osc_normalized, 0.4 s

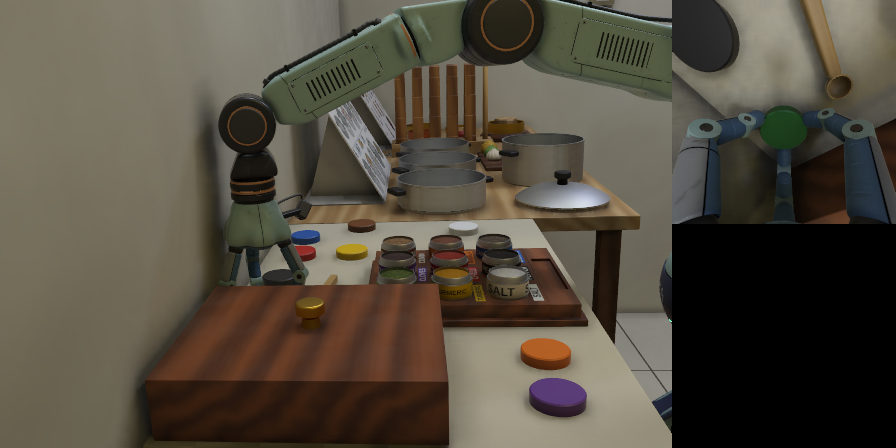R 616 227 14, 0 0 -100, -50 86 0, 48, tips 0 -33 145, 27 16 144, -27 16 144. Base. Camera 299 1046 367, 23 -93 -27, -97 -23 -6

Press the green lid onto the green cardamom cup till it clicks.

[-0.009, -0.001, 0.112, -0.003, 0.000, -0.013, 0.54, 0.000, -0.023, 0.021, 0.026, 0.016, 0.028, -0.026, 0.010, 0.028, 0.000, 0.000, 0.000]
